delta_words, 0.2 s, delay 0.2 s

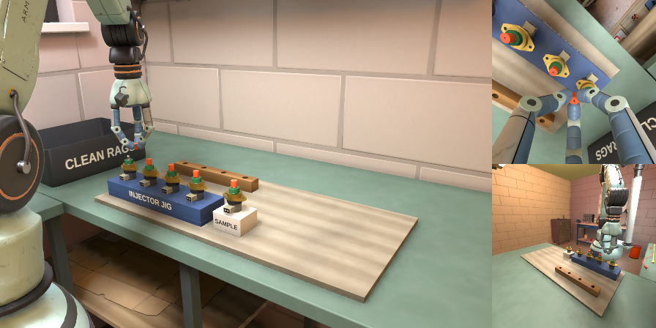R -262 252 899, 0 100 -1, -89 0 46, 7, tips 0 -11 147, 10 6 147, -10 6 146. Base. Camera 398, -1 33 94, 100 2 0

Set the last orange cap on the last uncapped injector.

R left 27 down 7 away 16 tipaway 0 close 7t500506497i493495496m506497498 B500500500
